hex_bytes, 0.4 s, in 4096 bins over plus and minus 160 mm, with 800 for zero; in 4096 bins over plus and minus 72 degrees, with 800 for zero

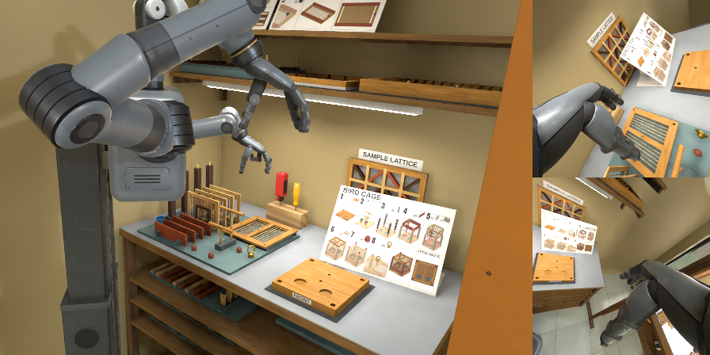R 21 147 876, 0 100 0, 98 0 21, 96, tips 17 -13 122, 29 106 123, 6 107 125, -18 107 121. L -20 446 1580, -1 100 -1, -96 -1 -28, 85, tips 17 5 124, 28 -96 125, 6 -98 125, -13 -40 67. Camera 1588, 2 29 96, 100 -6 0

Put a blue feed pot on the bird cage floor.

80080080080080080000080080080080080080080080080080080080059B93282F7DC80765169280277C8027F1872802800885800800800800
